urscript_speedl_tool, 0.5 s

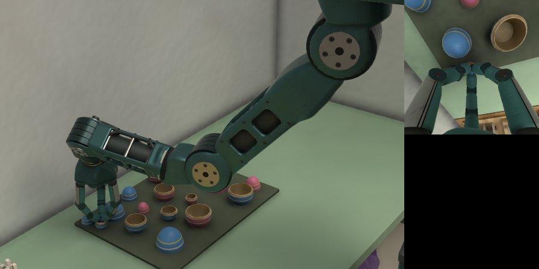R -249 823 1201, 0 100 0, 6 0 -100, 5, tips 0 -10 153, 9 5 153, -11 6 152. Base. Camera 869, -1 46 89, 100 3 0

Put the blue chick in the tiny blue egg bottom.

speedl(in_tool([0.000, 0.000, 0.000, 0.00, 0.00, 0.00]), a=5)
rq_move(233)
set_thumb([0.000, -0.013, 0.003])
set_index([0.012, 0.007, 0.003])
set_middle([-0.012, 0.007, 0.003])
set_base([0.000, 0.000, 0.000])
